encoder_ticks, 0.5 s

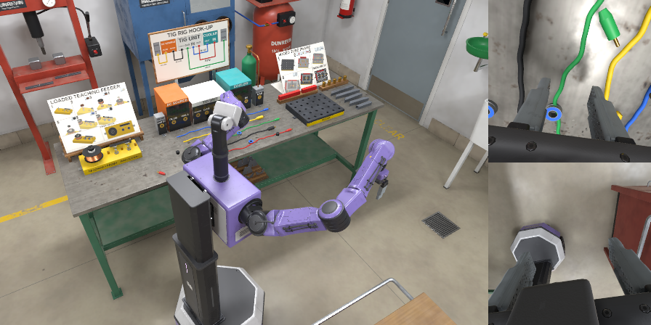R joints 143 53 52 75 69 132 147, 517 -402 1122, 0 0 -100, 0 -100 0, 94. L joints 115 -3 -65 80 85 -87 -47, 489 547 910, -1 0 -100, 10 99 0, 48. Torso joints 674. Base. Camera -567 -914 2197, 48 59 -65, 78 -63 0
3679,2647,2637,2904,2829,3549,3723,94,3355,2015,1310,2957,3016,1055,1512,48,674,0,0,2048

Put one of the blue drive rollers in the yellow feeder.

3680,2648,2637,2905,2828,3549,3724,94,3314,2039,1344,2813,3016,1031,1686,48,674,0,0,2048
